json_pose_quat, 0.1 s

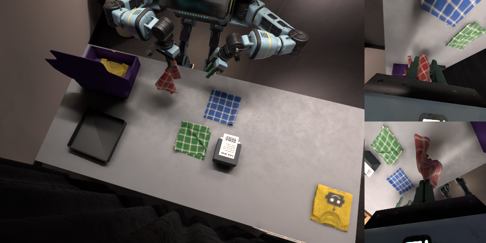R 520 -21 1070, 17 12 -98, -41 -89 -19, 2. L 481 155 992, 38 -45 -81, 92 27 28, 31. Base. Camera 1095 240 2142, -28 -12 -95, -27 96 -4
{"right": {"position": [0.520, -0.021, 1.070], "rotation": [0.080, -0.970, 0.219, -0.071], "gripper": 0.002}, "left": {"position": [0.481, 0.155, 0.992], "rotation": [0.305, 0.599, 0.738, -0.057], "gripper": 0.031}, "base": [0.000, 0.000, 0.000]}

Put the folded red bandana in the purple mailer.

{"right": {"position": [0.534, -0.022, 1.070], "rotation": [0.083, -0.967, 0.228, -0.071], "gripper": 0.000}, "left": {"position": [0.478, 0.140, 0.983], "rotation": [0.331, 0.553, 0.760, -0.089]}}
